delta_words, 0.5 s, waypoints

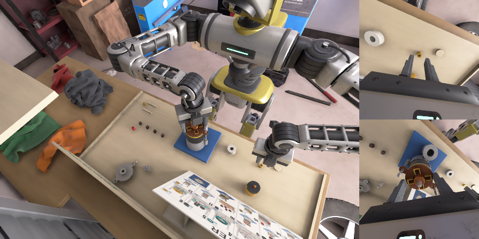R -9 576 345, 0 100 0, 97 0 25, 70. L 240 681 235, 0 100 0, 90 0 -43, 28. Base. Camera 1586, -9 83 54, 99 11 0

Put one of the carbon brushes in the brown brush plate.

R left 5 up 25 tipaway 0 close 2 L away 1 B500500500
